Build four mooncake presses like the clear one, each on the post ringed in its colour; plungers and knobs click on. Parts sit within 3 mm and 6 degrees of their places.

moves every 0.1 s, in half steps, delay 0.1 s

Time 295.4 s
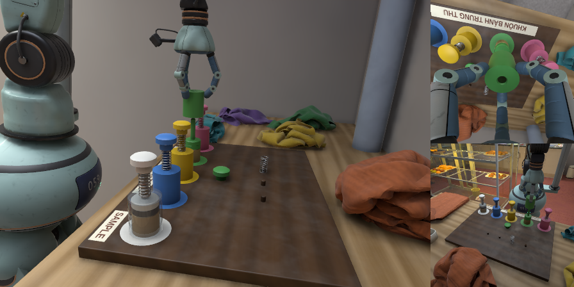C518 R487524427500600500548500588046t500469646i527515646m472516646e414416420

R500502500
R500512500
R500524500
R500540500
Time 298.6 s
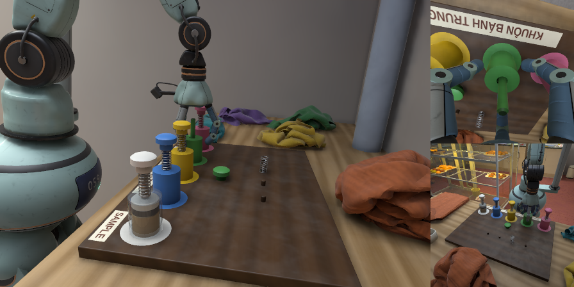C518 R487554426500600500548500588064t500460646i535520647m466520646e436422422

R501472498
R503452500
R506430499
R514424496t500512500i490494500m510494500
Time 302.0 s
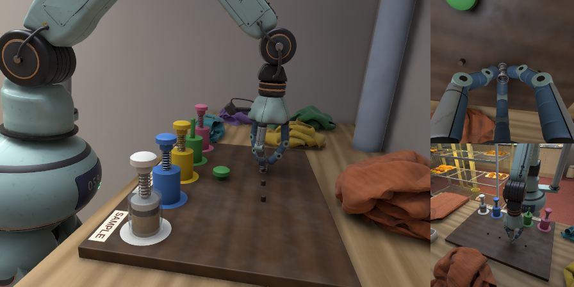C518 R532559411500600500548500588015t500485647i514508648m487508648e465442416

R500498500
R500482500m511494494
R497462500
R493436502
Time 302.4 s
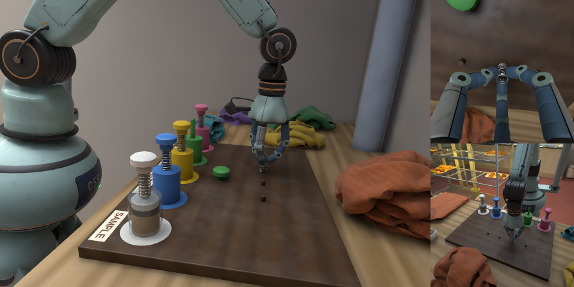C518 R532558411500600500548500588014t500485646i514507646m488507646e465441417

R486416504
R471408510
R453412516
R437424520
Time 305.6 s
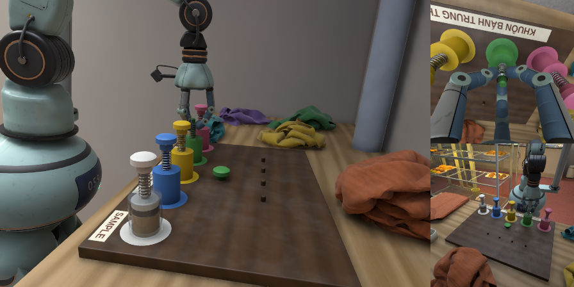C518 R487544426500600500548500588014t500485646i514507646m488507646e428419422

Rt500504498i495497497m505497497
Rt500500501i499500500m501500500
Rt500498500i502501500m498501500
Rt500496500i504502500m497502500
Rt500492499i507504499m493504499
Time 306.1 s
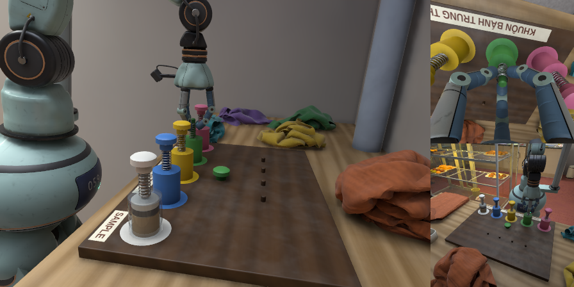C518 R487544426500600500548500588018t500483647i515508647m486508647e428419422

Ri506504500m493504500
Rt500496500i503502500m495503500
hold
R500498500
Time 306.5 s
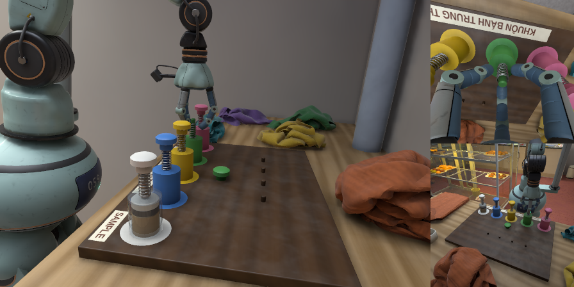C518 R487544426500600500548500588032t500476646i521512646m479511646e428419422

R500496500
R500488500
R502478501
R501472498
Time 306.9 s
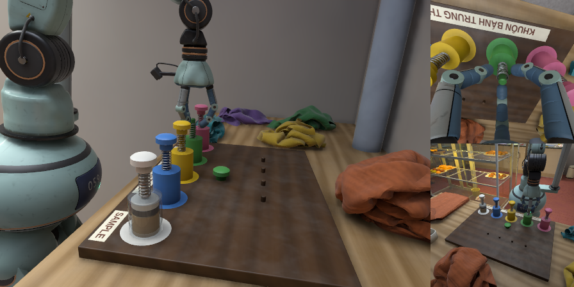C518 R487542426500600500548500588032t500476647i521512646m479512646e427419421

R504470495500498500500
R506472492500496500500
R510474488500492500500
R515478479500488500500t500492500i507504500m494504500
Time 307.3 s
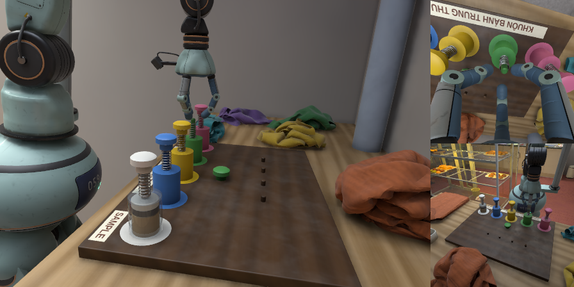C518 R488536425500600500546500589032t500476646i521512646m479512646e423418421

R522486467500482500500
R531494453500476500500
R538502444500470500500
R542512439498466499500
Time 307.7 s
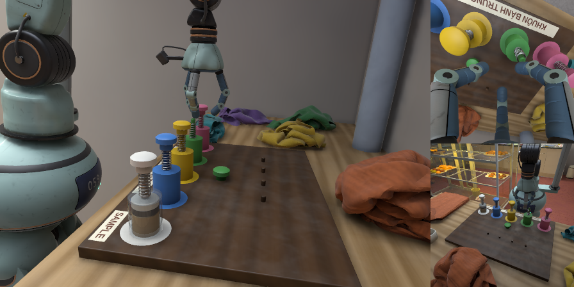C518 R494534417500600501531500595046t500469647i527515646m473515646e424418420

R544522437498464499500
R541538441498466499500
R536560447498470499500
R527572460498478499500
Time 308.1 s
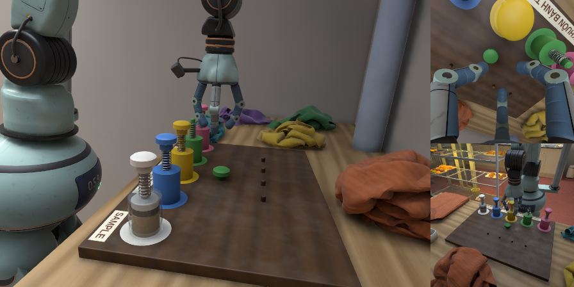C518 R503540404500600500506500600047t500468647i527515646m473516646e435422416

R516572477498488499500
R506560489498494499500
R501542498
R500526500
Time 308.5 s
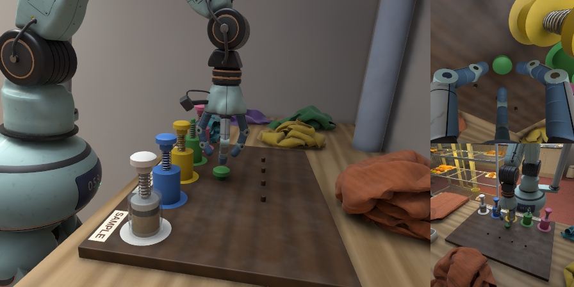C518 R506554399500600500497500600047t500468647i527515646m473516646e447428413

hold
hold
hold
hold
R500508500
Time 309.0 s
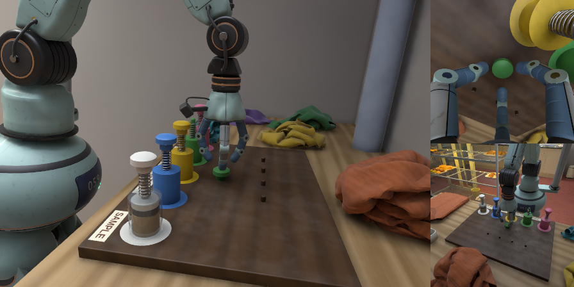C518 R506556399500600500497500600047t500468647i527515646m473516646e449430412

R500516503
R500522503
R500526500t500505500i496498500m504498500
R500522500
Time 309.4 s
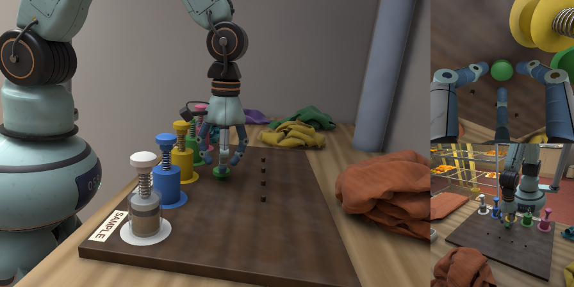C518 R506559400500600500497500600047t500468647i527515646m473516646e451431412

R500514500t500505500m504498500
Rt500505500i497498500m504498500
Rt500505500i497498500m504498500
Rt500505500i497498500m504497500
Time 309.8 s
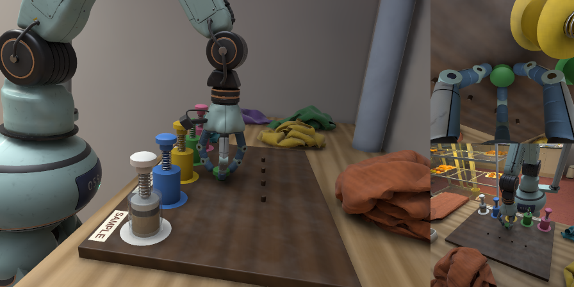C518 R506563400500600500497500600037t500474647i524513646m477513646e453432412

Rt500505498i494497498m507496497
Rt500517492i479488489m521487488
Rt500527484i467481477m533480476
R500498500t500530482i464479473m536479473
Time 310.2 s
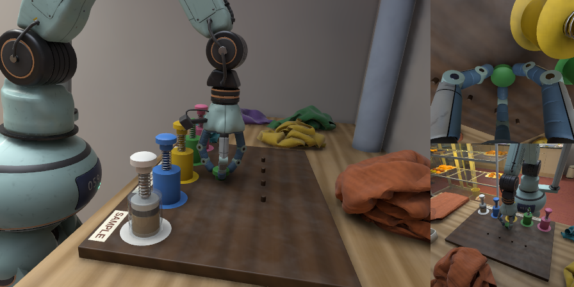C518 R506563400500600500497500600033t500477646i522512646m479513646e453432412

R500484500t500529483
R500462500t500528484
R497436503i464480474
R492416509
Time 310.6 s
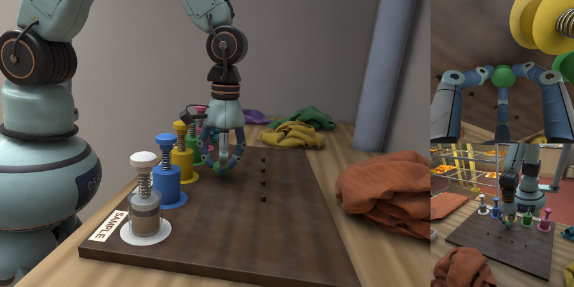C518 R506559400500600500497500600031t500479645i522512645m480513646e451430412

R486406520
R479406532
R468418549
R458432561
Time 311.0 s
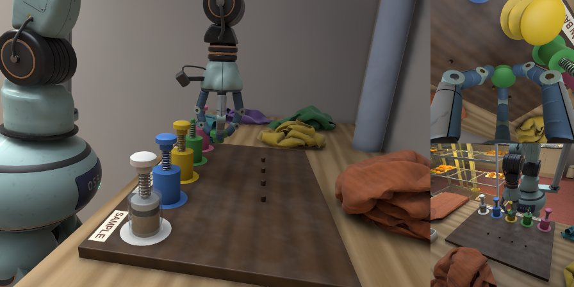C518 R503539404501600499498501600031t500479645i521512645m480513646e436423416

R450452573
R448472576
R453492567
R463508555
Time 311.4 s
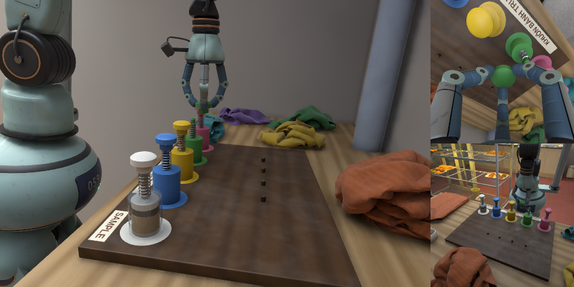C518 R493528418501600499497501600031t500479645i521512645m480513646e421417420

R478520533
R491526514
R499518502
R500506500502500501500
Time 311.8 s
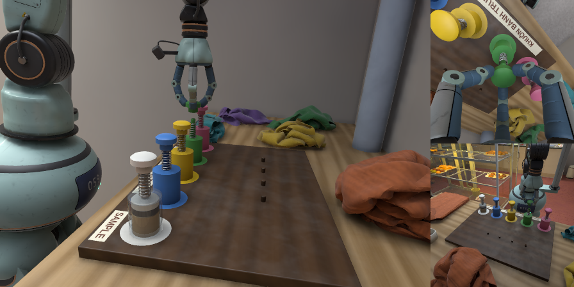C518 R487532426501600499498501600031t500479645i521512645m480513646e418417421

hold
hold
R500508497
R500516497
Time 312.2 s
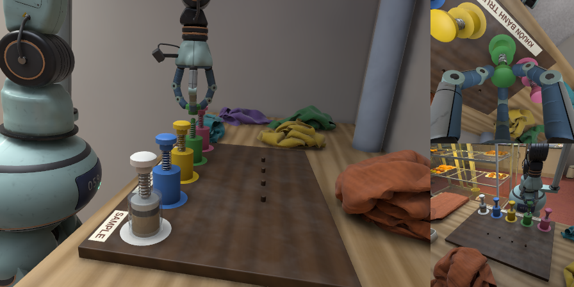C518 R487532426500600500498500600031t500479645i521512645m480513646e419417421

R501518498
R500516500
R500514500i464481474
R500514500
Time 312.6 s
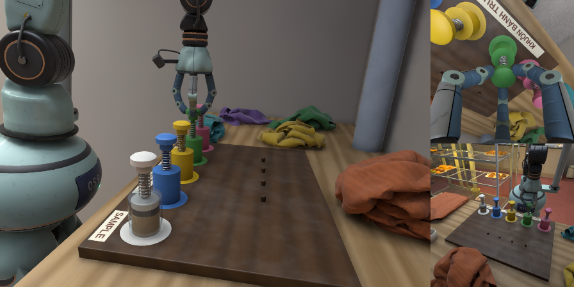C518 R487536426500600500498500600031t500479645i521512645m480513646e421418421

R500516500
R500518500
R500524500
R500530500i465480476m535479474
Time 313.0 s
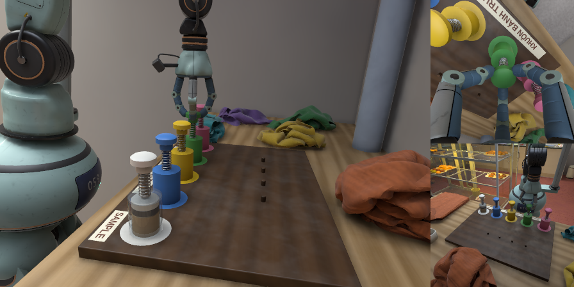C518 R487538426500600500498500600030t500479645i521512645m480513645e423418421

R500534500
R500536500
hold
hold
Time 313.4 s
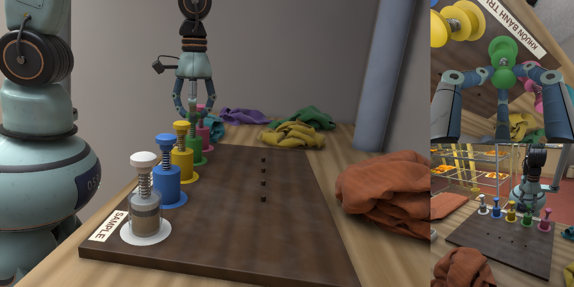C518 R487538426501600500498500600030t500479644i521513644m480513644e424418421

R499518502t500521490i473484485m527483484
R499502502t500507497i490494496m510494496
R500500500t500499500i500501500m500501500
Rt500498500i502501500m498501500
Rt500496500i503502500m497502500
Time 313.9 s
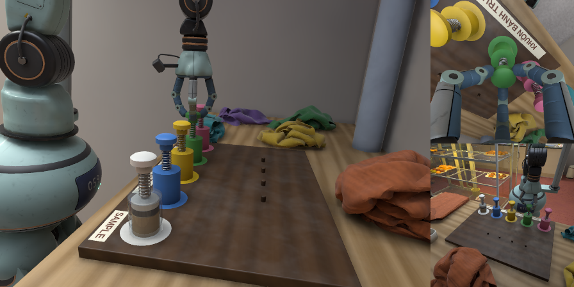C518 R487538426500600500498500600033t500477645i522513645m479513645e423418421

Rt500491501i506503501m494503501
Rt500491501i507504501m493503501
Ri503502501m495502501
hold
